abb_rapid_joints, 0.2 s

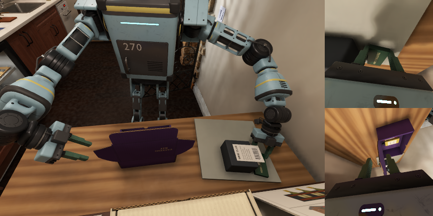R joints 85 12 -48 34 90 -93 -83, 616 -115 1028, -13 63 -76, -98 -18 2, 41. L joints 58 72 -71 69 97 -39 -21, 481 599 847, 44 -8 -90, 17 99 0, 55. Torso joints 504. Base. Camera 819 153 1495, -67 -4 -74, -8 100 2
T_ROB_R: MoveAbsJ [84.8,11.8,-48.2,34.0,89.7,-93.4,-82.8], vmax, fine, tool0;
T_ROB_R: g_MoveTo 40.5;
T_ROB_L: MoveAbsJ [58.3,72.4,-71.4,68.7,97.3,-39.5,-21.3], vmax, fine, tool0;
T_ROB_L: g_MoveTo 54.6;
Set_torso [503.7];
Set_base [0.0,0.0,0.0];

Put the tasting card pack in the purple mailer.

T_ROB_R: MoveAbsJ [84.6,12.0,-48.2,34.7,89.7,-93.4,-82.4], vmax, fine, tool0;
T_ROB_L: MoveAbsJ [55.5,76.0,-71.3,72.4,99.1,-37.4,-21.8], vmax, fine, tool0;
T_ROB_L: g_MoveTo 51.7;
